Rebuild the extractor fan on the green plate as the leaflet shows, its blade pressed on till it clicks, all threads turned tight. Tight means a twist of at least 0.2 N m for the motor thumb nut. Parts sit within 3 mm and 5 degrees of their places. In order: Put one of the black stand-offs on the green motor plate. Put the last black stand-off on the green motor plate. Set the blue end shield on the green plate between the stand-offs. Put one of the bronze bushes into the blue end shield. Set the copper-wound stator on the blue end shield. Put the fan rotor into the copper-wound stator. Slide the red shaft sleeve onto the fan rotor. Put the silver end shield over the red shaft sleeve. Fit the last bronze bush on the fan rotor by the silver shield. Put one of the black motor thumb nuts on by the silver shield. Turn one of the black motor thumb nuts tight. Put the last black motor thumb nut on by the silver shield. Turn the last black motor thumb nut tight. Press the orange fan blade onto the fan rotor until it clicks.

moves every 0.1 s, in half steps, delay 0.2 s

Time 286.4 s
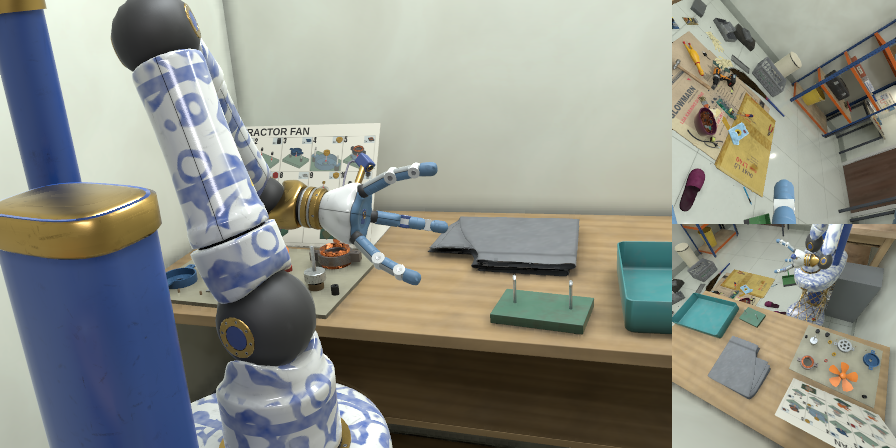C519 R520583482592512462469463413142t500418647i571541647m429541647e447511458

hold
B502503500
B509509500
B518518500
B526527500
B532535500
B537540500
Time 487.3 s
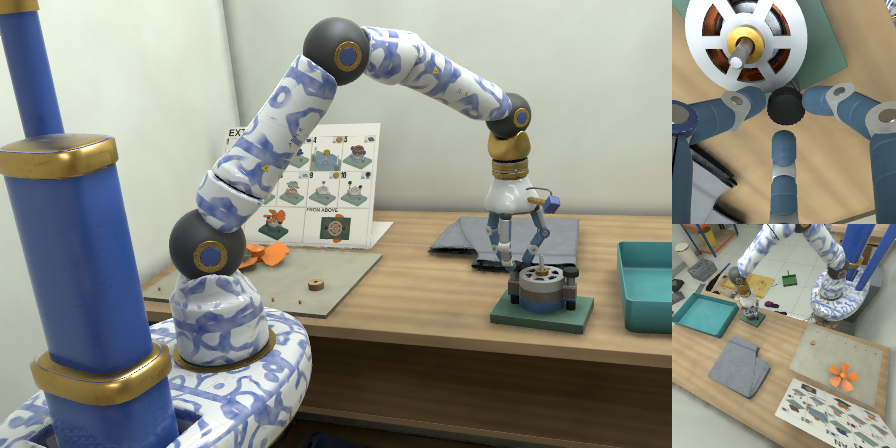C519 R564625546500600500400500491029t500478646i519511646m480511646e496526515

R500500500500498500500t500504500i501500500m504498500
R500500500500512500500t500501499i496497498m503498498
R500500500500548500500t500504498i491494496m506496497
R500500500502584499500t500506497i489494495m507495496
R500498500502600499500m508495496
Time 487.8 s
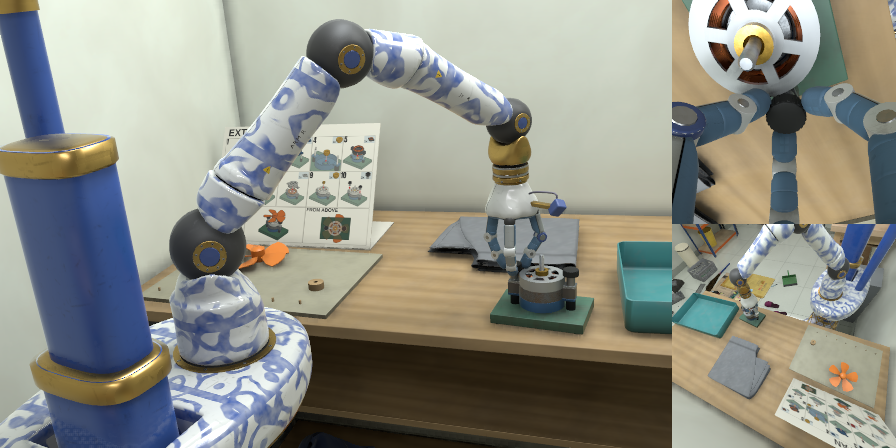C519 R564627546500600500401500483023t500481647i519511647m484510647e497527514

R500498500500604500500t500508497i488495495m508494496
R500498500499602498500t500509496i487495494m510494495
R498498501500602497500i487494494
R498498501502604499500
R498498501500602500500
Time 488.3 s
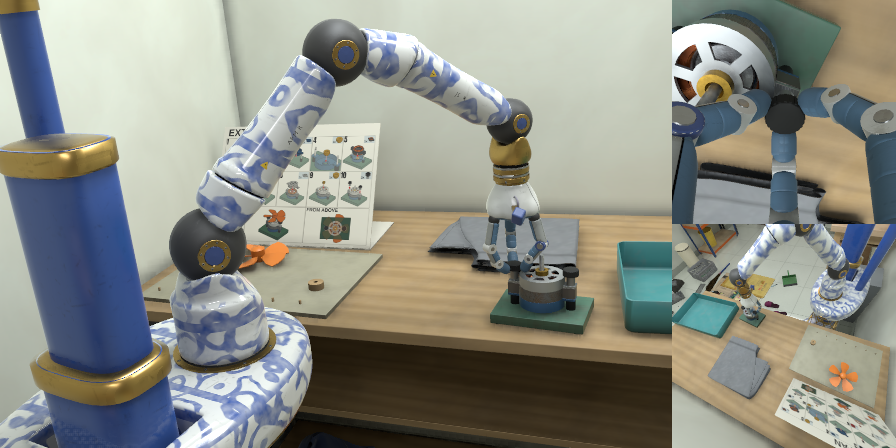C519 R564627545500600500426500567020t500482646i517509646m485509646e495527520

R498498501500602500500m510494494e491504530
R498498501502602499500t500507497i491496496m508496496
R498498501500602500500t500503499i497499499m503499499
R498498501500594500500t500499500i501500500m500501500
R498498501499558498500i501501500m499501500
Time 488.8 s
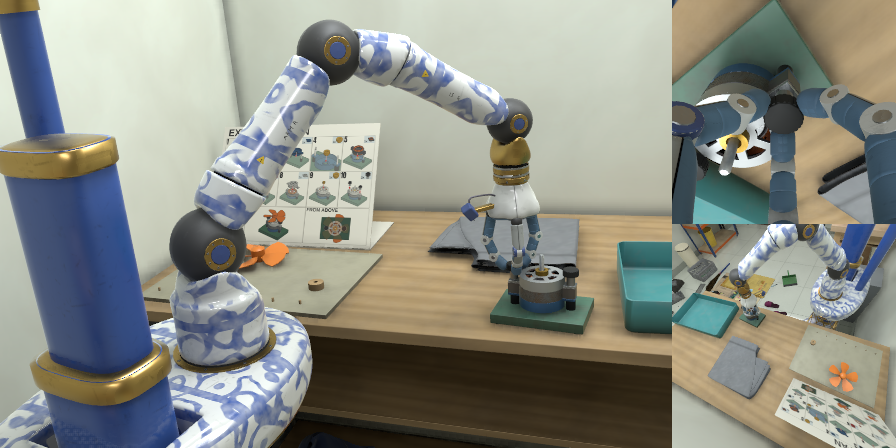C519 R564627545500600500516500599020t500481646i516509646m484508646e493527527

R498498501500518500500t500499500i502501500m499501500
hold
R500500500500500500500t500500499m500500499
Rt500500499
hold
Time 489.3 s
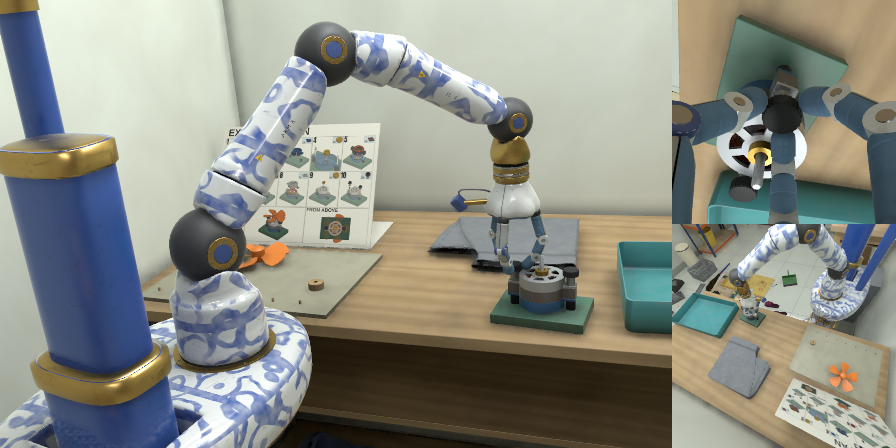C519 R564626546500600500557500582025t500479647i518510646m482510646e492528530

R500498500500496500500
R500490500500484500500
R500482500500468500500
R500488500500442500500
R500496500498420501500m499501500
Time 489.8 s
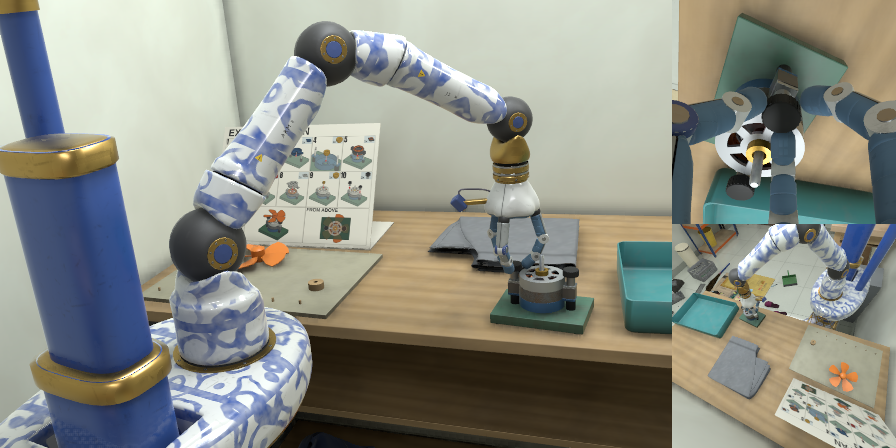C519 R564626546500600499553500585026t500478646i519510646m482510646e492528530

R500500500498412501500t500499501i500501500m499501501
R500500500501410502500i501501500
R500498500501410502500m499501501
R500498500500412500500
R500500500498410501500
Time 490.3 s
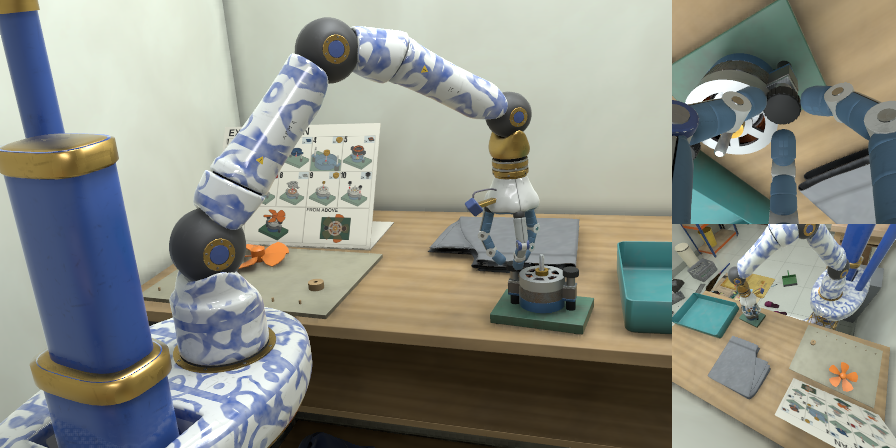C519 R564624546500600500483500599028t500478646i519511646m481511646e493526524

R500500497498410501500
R500500500500410500500
R500500500500410500500
R500500500498410501500
R500502500500414503500e506502488
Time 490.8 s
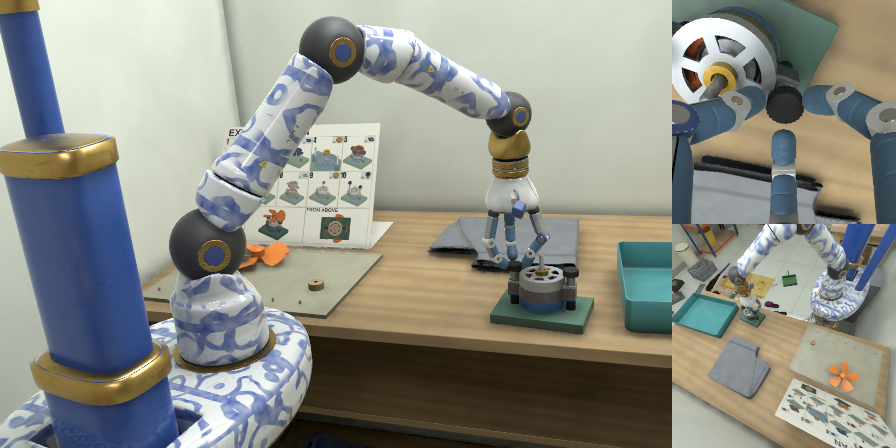C519 R564624546501600500414501551029t500478647i520511646m481511647e494526518

R500510500501434502500
R500516500500456500500t500503500i498499500m503499500
R500512500500474500500t500505500i496498500m504498500
R500504500500488500500t500505500m504497500
R500500500500500500500t500501500i499500500m501499500
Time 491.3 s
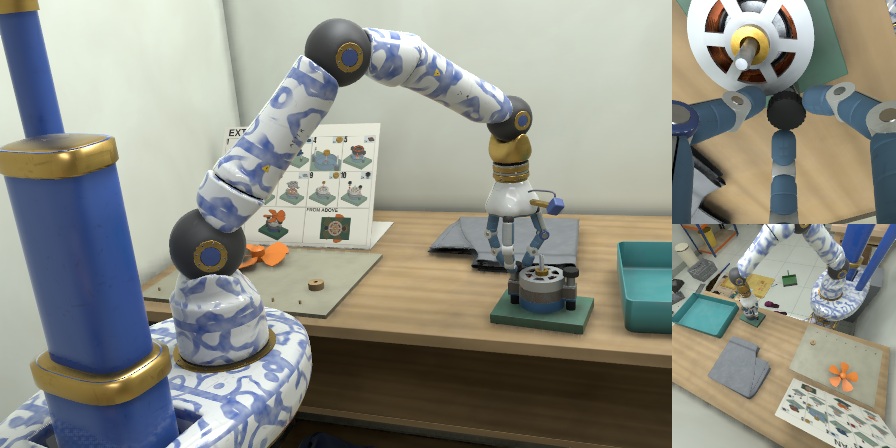C519 R564626546500600500401500484028t500478647i520511646m481511647e497527515

R500500500500512500500t500503498i495497497m505497497
R500500500500548500500t500507496i491495495m509495495
R498500501502584499500m509495495
R500498500500600497500t500507497i491496496
R500498500500604497500t500508496i489495495m509494495
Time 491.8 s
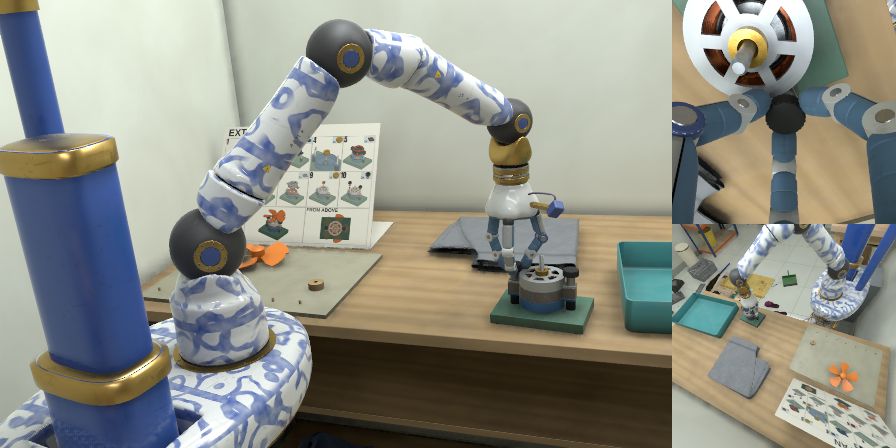C519 R564627545500600500400500496021t500482646i518509646m484509646e497527516

R498498501500602500500t500509496i488495495m511493495
R498498501500602500500i487495494m511493494
R498498501502604499500
R498498501502602499500
R498498501500602500500t500510495
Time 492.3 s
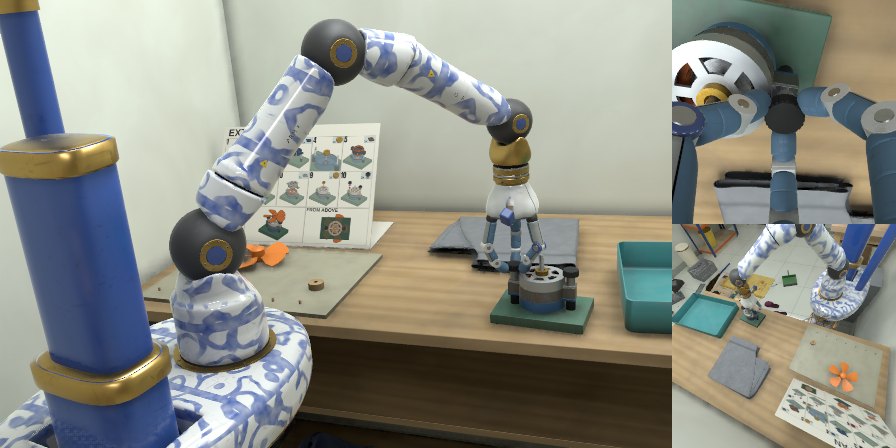C519 R564627545500600500440500580020t500482646i517509646m485509646e494527522

R498498501499602498500t500508497i491496496m509496496
R498498501499602498500t500503499i497499499m503498499
R497498503502596499500t500499500i501500500m499500500e491506528
R498498501502558499500t500499500i501501500m499501500
R498498501500520500500t500498500i502501500m499501500
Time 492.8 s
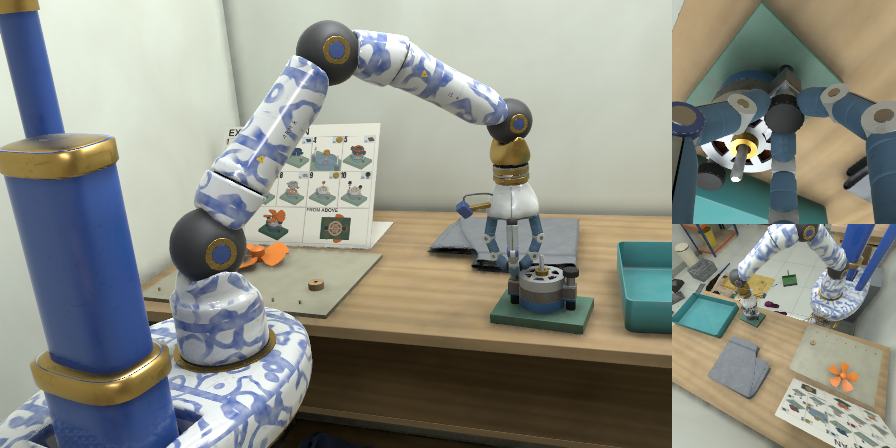C519 R564627545500600499534501594021t500481646i517508646m484509646e493528528

Rm500500499
Rt500500499i500501500m500500499
R500498500500496500500i499500500
R500490500500484500500
R500484500500466500500
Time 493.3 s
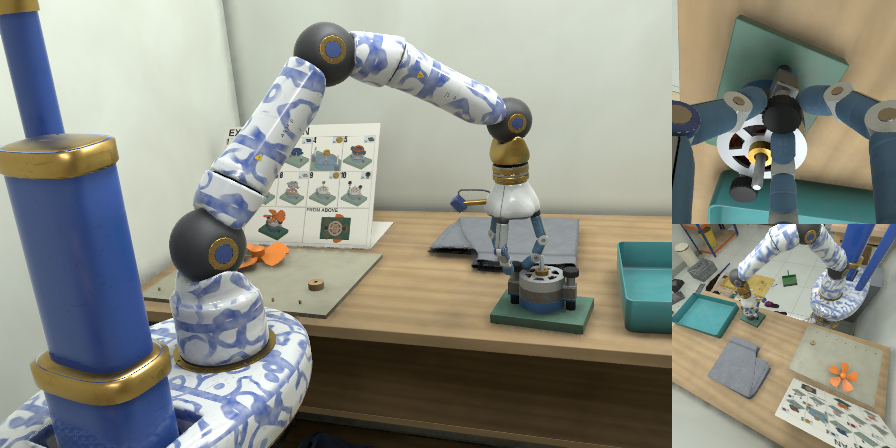C519 R564627546500600499558500582026t500479647i519510646m482510646e492528531

R500488500498440501500
R500496500498420501500t500499500m499501500
R500500500501412502500i501501501
R500500500501412502500t500499501m499501501
R500498500498410501500m499501501
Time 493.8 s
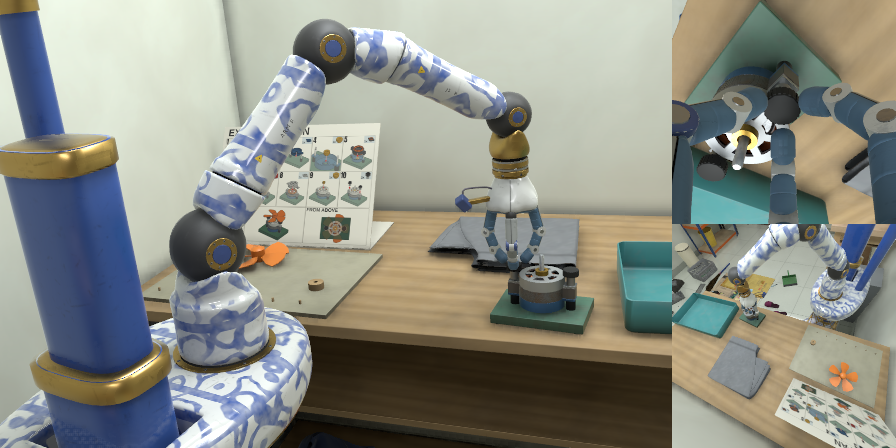C519 R564624546500600499517501598025t500479646i518509646m482510646e492527527

R500498500498410501500i501501500
R500500500500412500500
R500500500500410500500
R500500500498410501500
R500500500500410503500
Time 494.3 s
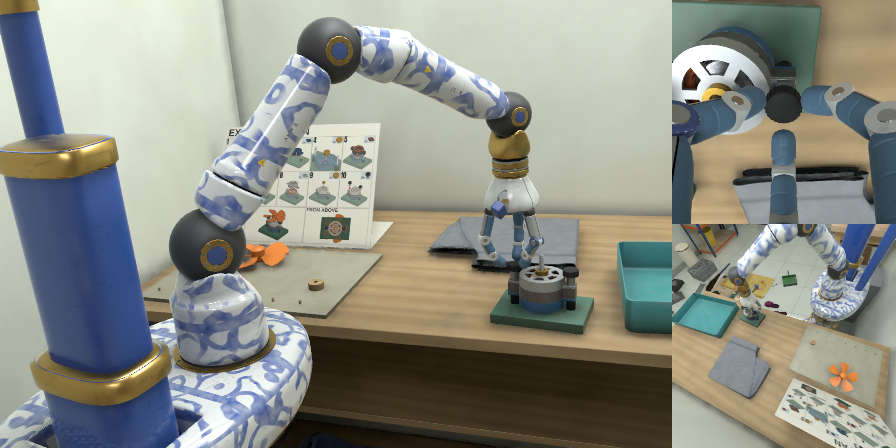C519 R564624546501600500437501577028t500478647i519511646m481511647e494526521

R500500500501410502500
R502502499500414500500
R500510500500432500500
R500516500500454500500t500503500i498499500m503499500
R500512500500476500500t500506500i496498500m505498500
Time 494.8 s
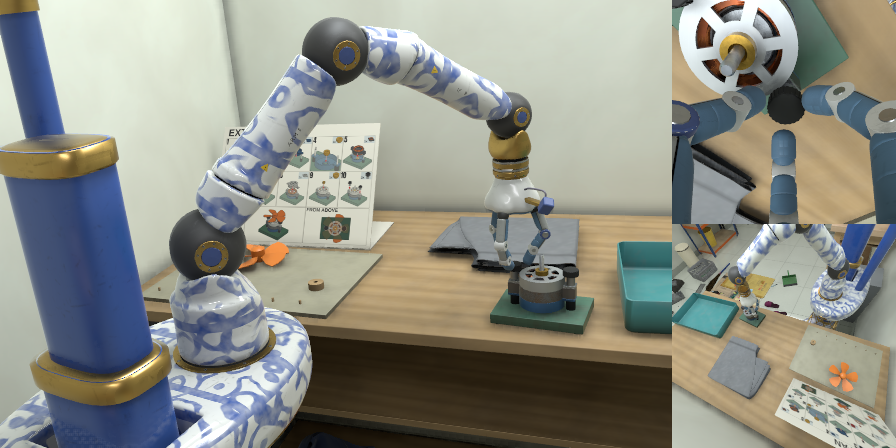C519 R564624546500600500400500503029t500478647i520511646m481511647e496526516

R500504500500490500500m505497500
R500500500500498500500t500502498i497498498m503498498
R500500500500512500500t500504497i493496496m506496496
R500500500500548500500t500506496i491495495m508495495
R500498500502584499500m507496496e490498526
